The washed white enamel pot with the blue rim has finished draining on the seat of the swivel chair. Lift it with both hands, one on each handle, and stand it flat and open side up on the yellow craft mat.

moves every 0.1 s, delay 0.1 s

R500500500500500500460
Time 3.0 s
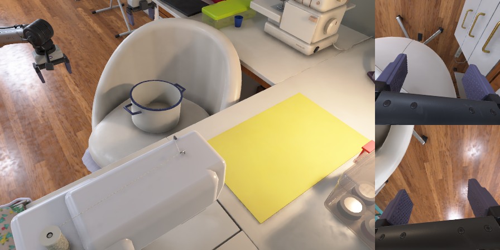C546 R368666480500600500419500442094e291632507 L443652567500600500581500558094e430613648

R502497502500500500460 L500494499501502500500
R506492505500499500460 L500485498502506500500
R511488509500498499500 L500478495503510500500e512489491
R514487512501497499500 L500476494505513499500e516483488
R516488515501497499460 L499478493506515499500e518480485
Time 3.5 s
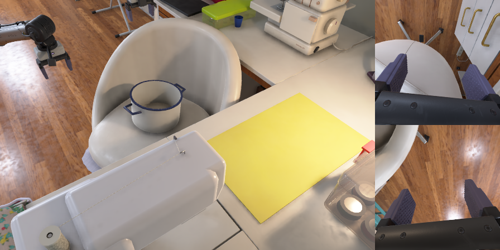C546 R370663483501600500420501441080e293631507 L443645566500600503587498549094e432611646

R518489516501497499460 L499481492506516500500e517480484
R519491517501497499460 L499485491506517500500e515482483
R520493517501497499466 L499487492506517500500e513483483
R519494517501497499500 L499489491506516500500e512484483
R519495518501497499500 L499491491506516500500e510485483
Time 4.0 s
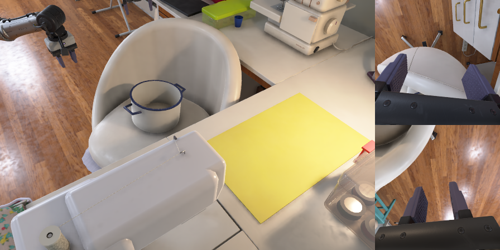C546 R381658493502600502423503436030e302629511 L443636561504599515598493518094e442599636

R520496518501497499500 L499492491506517500500e509486483
R520497518501497499500 L499493491506517499500e508486483
R520497518501497499500 L500495491506517499500e508487483
R520497518501497499500 L499495490506517500500e507487483
R519498517501498499500 L499496491506516500500e506487484
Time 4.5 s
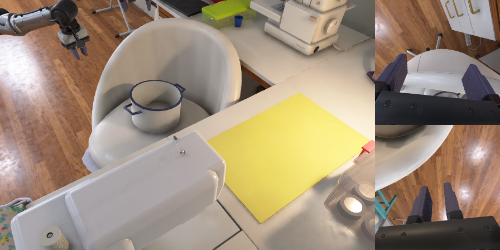C546 R390656501504600504427505432023e309627514 L442633557510597523599492490094e446594629

R518498516501498499500 L499497491505514500500e505487484
R514499513501498499500 L500499493504511500500e505488488
R511499511501498499500 L500499494503509500500e503492491
R507499507 L499498497502506499500e502494494
L499499499
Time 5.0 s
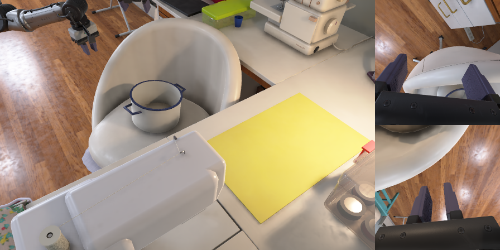C546 R398655509505600506429508430023e317625518 L442632553516595528594493467094e448587621

L500500500500501500500
hold
hold
B503500500
B512500500
